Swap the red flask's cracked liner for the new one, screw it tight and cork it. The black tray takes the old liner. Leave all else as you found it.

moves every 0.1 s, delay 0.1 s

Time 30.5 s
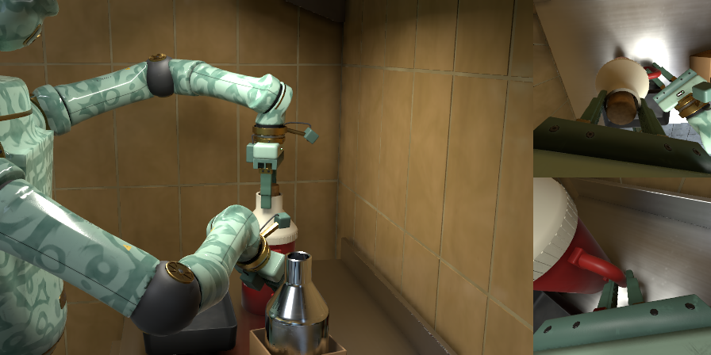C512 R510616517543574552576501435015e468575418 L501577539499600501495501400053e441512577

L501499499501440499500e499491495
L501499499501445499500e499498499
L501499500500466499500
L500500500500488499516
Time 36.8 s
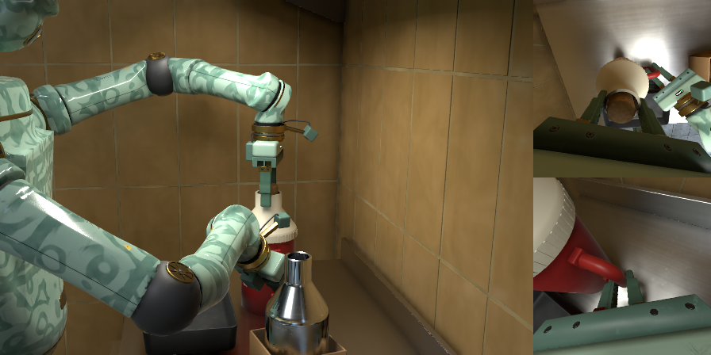C512 R510616517543574552576501435015e468575418 L501576539499600500495500400053e441511577

L500497500501441500500e499493496
L499496500500445500500
L499497500500465500500e499497499
hold
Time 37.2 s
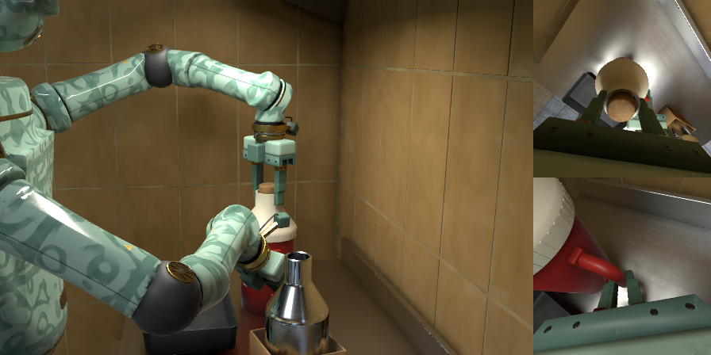C512 R510616517543574551576500435015e468575418 L501575539499600501577501437053e440506575

L500500500500498500500
hold
hold
L499489500
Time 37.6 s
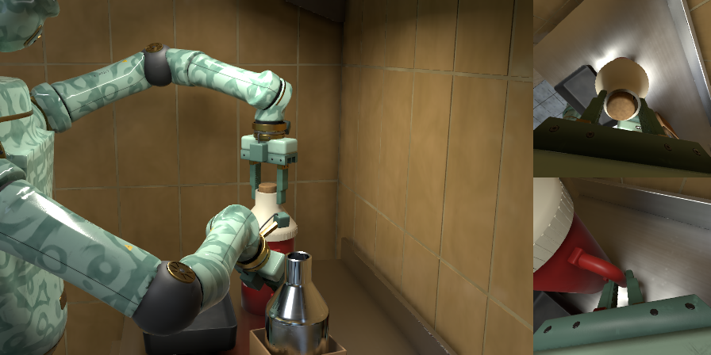C512 R510616517543574551576500435015e468575418 L501575539499600501580501440053e440507575

L499477500
L500466500e496491499
L500460500e496490498
L500458500
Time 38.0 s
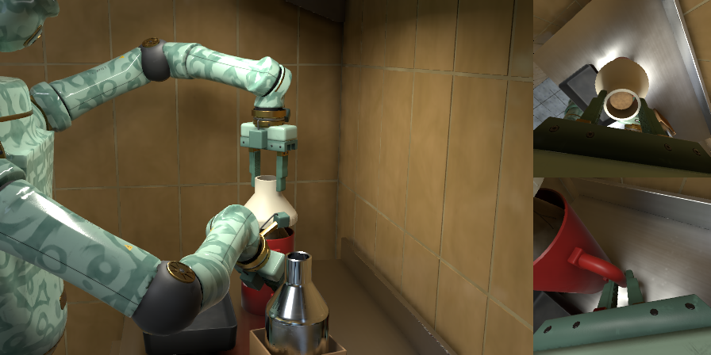C512 R510616517543574551576500435015e468575418 L501566539500600501580501440053e439504575

L500458501
L500464508
L500472518e496497504
L501485533500499500500e494505514
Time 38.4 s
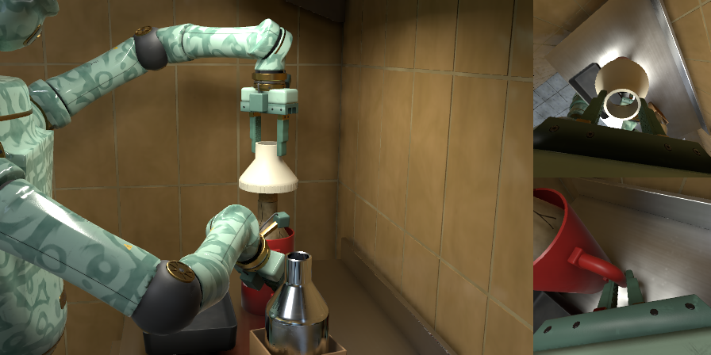C512 R510616517543574551576500435015e468575418 L501549540499600501580501440053e437497572

L501496546500498500500e492508520
L501500552500498500500
L501501553500498500500
L501504551501498500500
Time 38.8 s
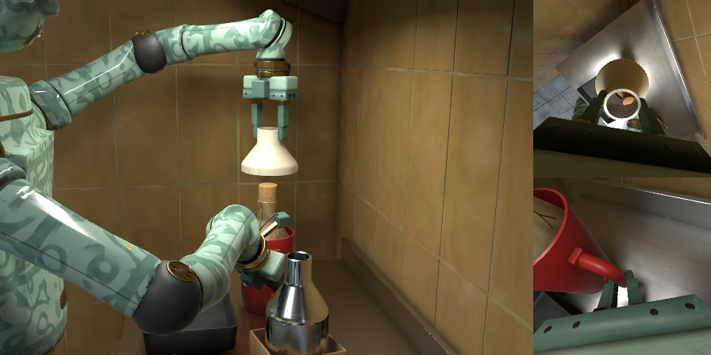C512 R510616517543574551576500435015e468575418 L502545561500600500581500442053e433501582

L502506550501498499500
L502507546500498499500
L501508540
L500506528501499500500
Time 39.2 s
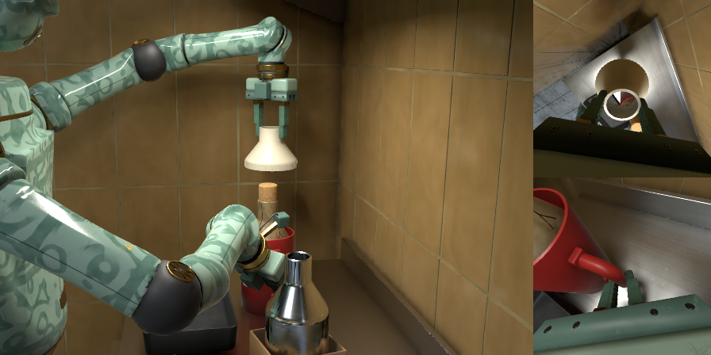C512 R510616517543574551576500435015e468575418 L503547580500600500583500444053e432505586

L500504516
L500501507
hold
hold
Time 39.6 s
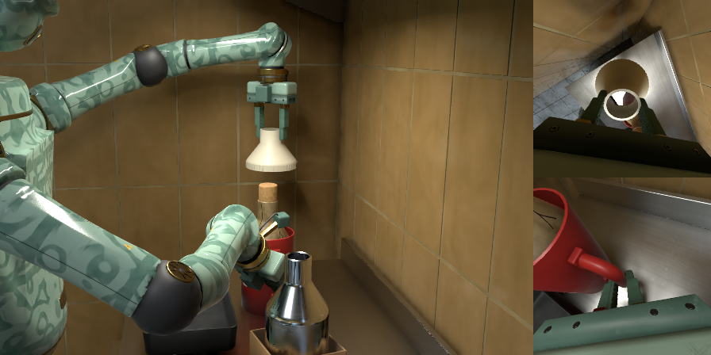C512 R510616517543574551576500435015e468575418 L503550589500600500584500445053e432507587

hold
R500501499499500500519
hold
R500499500
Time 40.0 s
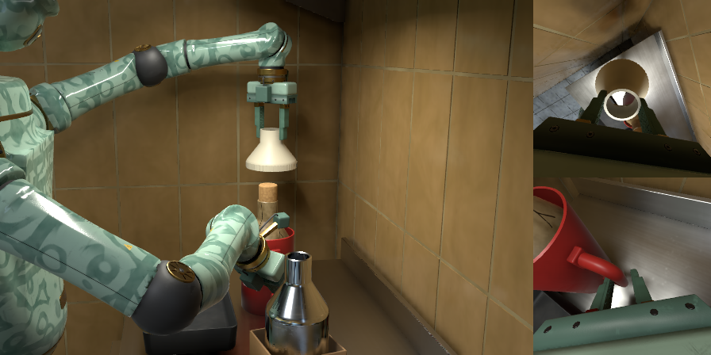C512 R510617517543574551576500435034e468575418 L503550589500600500583500445053e432507587

R499496499
R495490494
R490483489500500500540e506487486
R483473487500500500540e511477482
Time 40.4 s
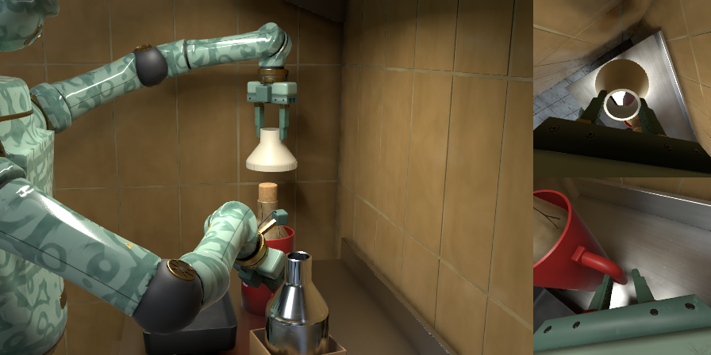C512 R508614515543574551576500435049e469574417 L503550589500600500583500445053e432507587

R477465487501501499515e514468484
R472460497501503499500e517456495
R471459509501504499500e518448512
R474459518501504499500e515451523
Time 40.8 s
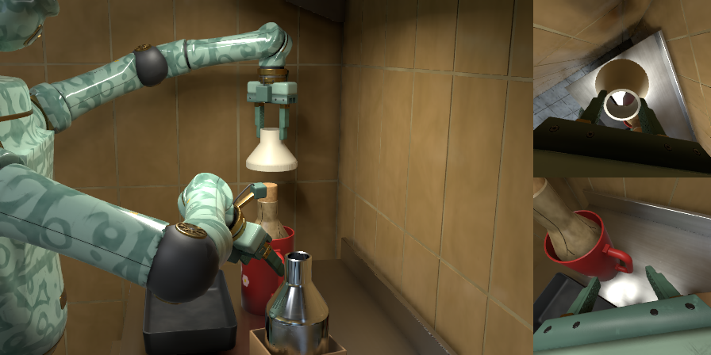C512 R498599512546573551574500433080e474561411 L503549588500600500583500445053e432507587

R480458522502505498500e510458528
R488456526502505498500e506455533
R495457529502504498500e501449535
R502461531502504498500e497451532
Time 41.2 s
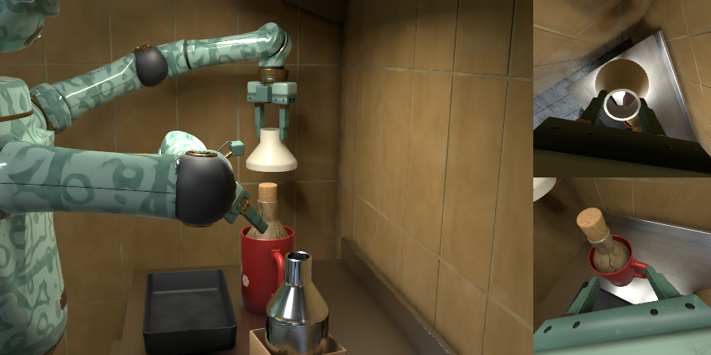C512 R492580523552570549569500428080e479541423 L503550588500600500583500445053e432507587

R508467530502504498500e494466531
R510483523e495487523
R510498515 L500499499
R507503507501500500500
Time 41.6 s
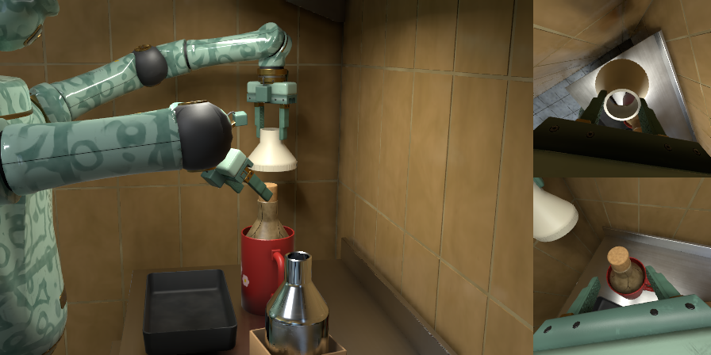C512 R496570535556568548566500425080e477527437 L503550589500600500583500445053e432507587

R503501503
hold
hold
hold
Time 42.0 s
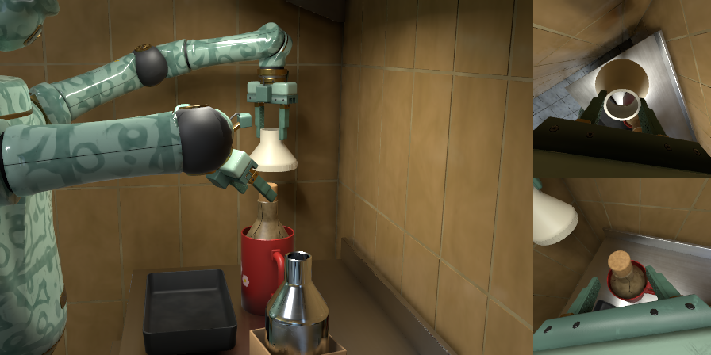C512 R497571536556567549566500425080e477528437 L503550588500600500583500445053e432507587

hold
R504504504
R510509509500500499480e498502509
R512512511
R511512510
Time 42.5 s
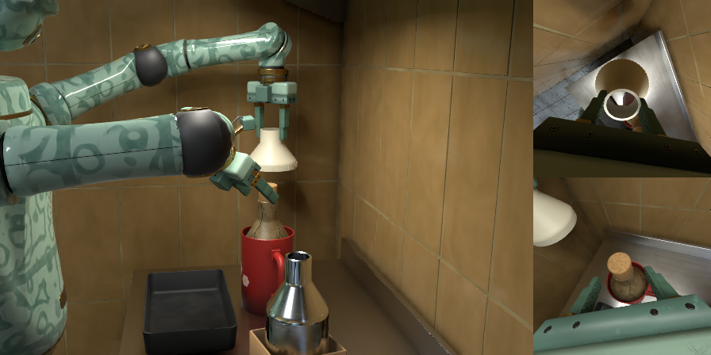C512 R500573538556567548566499425060e477529440 L503550588500600500583500445053e432507587

R510513509
R509511509
R508509507
R506507505
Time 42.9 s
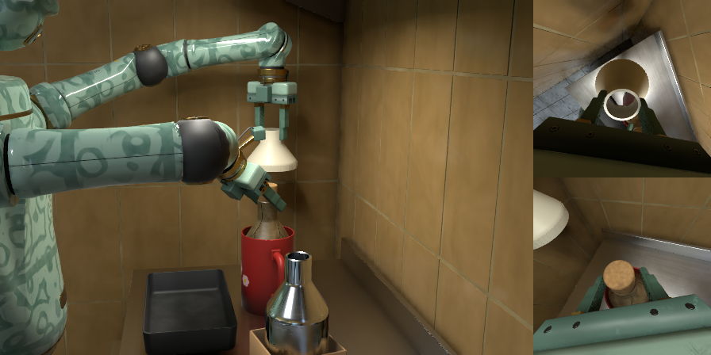C512 R504578542556567548566500425060e476533443 L503550588500600500583500445053e432507587

R502504502
R500500500500500500473
hold
hold
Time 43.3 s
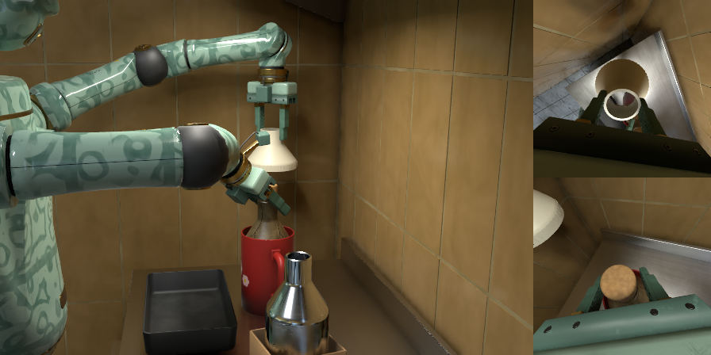C512 R506580543556567548566500425041e476534445 L503550588500600500583500445053e432507587

hold
hold
R499496500
R499492500
R499483500
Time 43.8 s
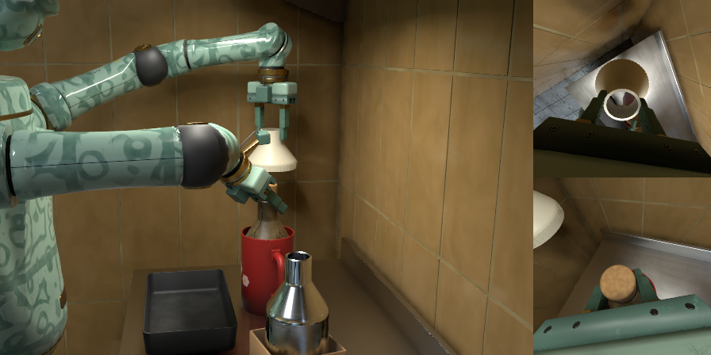C512 R506580543556567548566500425041e476534445 L503550588500600500583500445053e432507587

R499473500
R499459499
R499449499
R499444500
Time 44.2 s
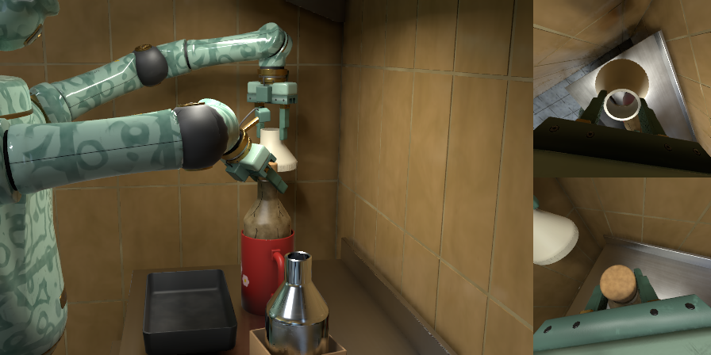C512 R506566543556568548566500425041e475527444 L503550588500600500583500445053e432507587

R499444500
R499444500
R498445499
R492451497501498499500
